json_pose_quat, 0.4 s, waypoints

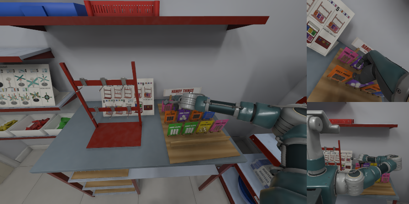R 626 -243 165, 23 -3 -97, 96 -14 23, 11, tips 15 28 124, 15 66 125, 7 43 74, -10 40 66, -22 39 60. Base. Camera 139 -18 626, 77 -12 -63, -16 -99 0
{"arm": {"position": [0.626, -0.243, 0.165], "rotation": [0.086, 0.752, 0.649, 0.077], "gripper": 0.011, "thumb": [0.015, 0.028, 0.124], "index": [0.015, 0.066, 0.125], "middle": [0.007, 0.043, 0.074], "ring": [-0.010, 0.040, 0.066], "little": [-0.022, 0.039, 0.060]}, "base": [0.000, 0.000, 0.000]}

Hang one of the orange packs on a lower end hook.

{"arm": {"position": [0.624, -0.243, 0.141], "rotation": [0.084, 0.748, 0.654, 0.078], "gripper": 0.002, "thumb": [0.015, 0.034, 0.124], "index": [0.015, 0.059, 0.125], "middle": [0.006, 0.043, 0.074], "little": [-0.021, 0.039, 0.060]}}
